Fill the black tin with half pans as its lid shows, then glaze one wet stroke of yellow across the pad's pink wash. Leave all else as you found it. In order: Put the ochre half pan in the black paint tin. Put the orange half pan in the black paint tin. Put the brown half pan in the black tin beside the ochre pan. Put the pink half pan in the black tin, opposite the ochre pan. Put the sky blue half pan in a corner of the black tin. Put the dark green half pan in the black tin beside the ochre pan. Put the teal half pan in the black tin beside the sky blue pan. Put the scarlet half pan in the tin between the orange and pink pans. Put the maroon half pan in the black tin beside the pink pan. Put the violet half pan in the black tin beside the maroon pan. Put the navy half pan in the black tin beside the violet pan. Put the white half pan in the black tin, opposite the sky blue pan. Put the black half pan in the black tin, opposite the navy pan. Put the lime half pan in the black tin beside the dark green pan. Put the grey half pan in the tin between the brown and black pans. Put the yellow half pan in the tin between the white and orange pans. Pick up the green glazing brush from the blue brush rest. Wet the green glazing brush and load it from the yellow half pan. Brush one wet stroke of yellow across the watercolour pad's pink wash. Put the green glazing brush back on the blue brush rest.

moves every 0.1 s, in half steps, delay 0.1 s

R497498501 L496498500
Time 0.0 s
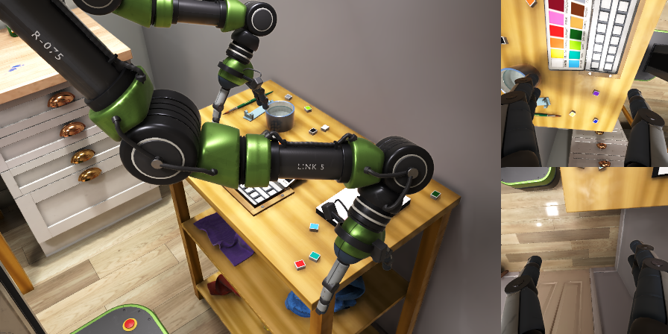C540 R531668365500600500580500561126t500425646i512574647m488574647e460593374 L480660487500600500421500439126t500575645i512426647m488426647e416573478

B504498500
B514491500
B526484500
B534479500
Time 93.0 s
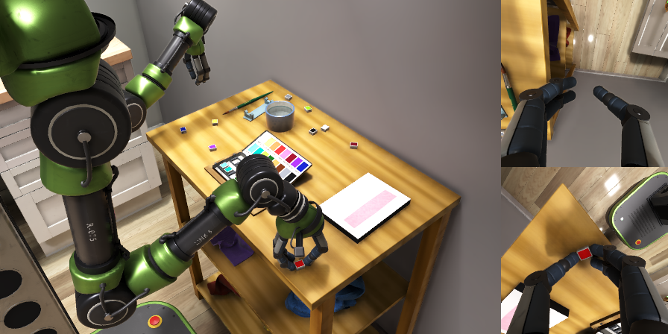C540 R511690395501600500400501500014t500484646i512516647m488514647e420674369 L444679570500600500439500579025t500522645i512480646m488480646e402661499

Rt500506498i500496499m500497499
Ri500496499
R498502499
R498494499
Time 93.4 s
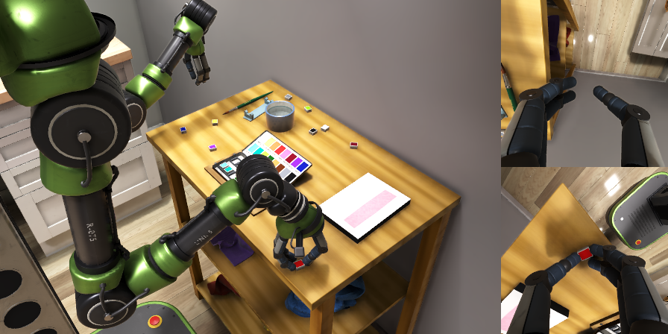C540 R511691395500600500400500500011t500486645i512516646m488511646e420674369 L444679570500600500439500579025t500522645i512480646m488480646e402661499

R498486499
R495478504
R493474512
R489476530500496500500
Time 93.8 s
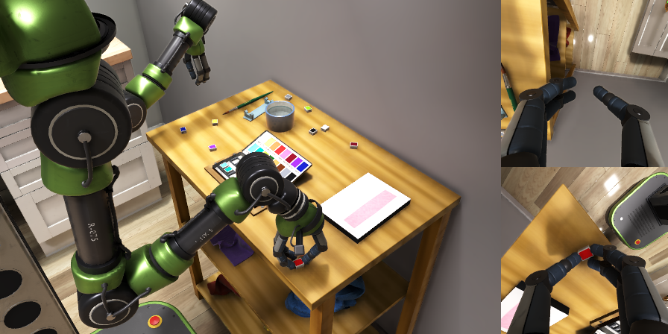C540 R510688396500600500400500500010t500486645i512517647m488511646e422674369 L444679570500600500439500579025t500522645i512480646m488480646e402661499

R481482549500494500500t500503499i500494498
R472486574500490500500
R466490595500488500500
R461490613502486501500
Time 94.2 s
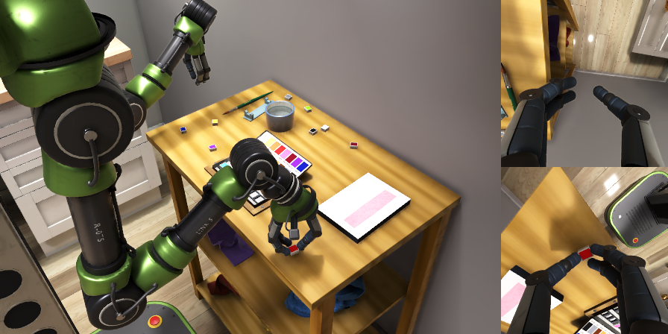C540 R507685405500600500400500496010t500486645i512517647m488511646e426674368 L444679570500600500439500579025t500522645i512480646m488480646e402661499

R456492622502484501500
R454490625502484501500
R453492627502484501500
R453490627502484501500
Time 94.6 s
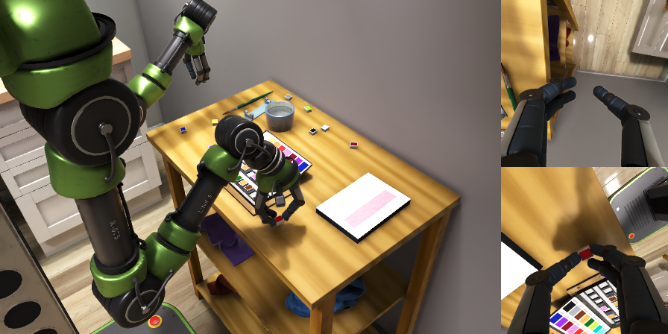C540 R501684424500600500401500488010t500486645i512517647m488511646e432675370 L444679570500600500439500579025t500522645i512480646m488480646e402661499

R453492627502484501500
R455494628502484501500
R455496623502484501500
R459500612502486501500
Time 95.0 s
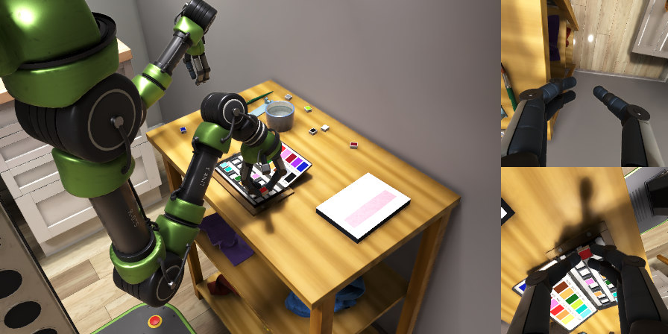C540 R492683449500600500403500478010t500486645i512517647m488511646e440675384 L444679570500600500439500579025t500522645i512480646m488480646e402661499

R465504597502488501500
R472508574502492501500
R480512551502494501500
R489512526
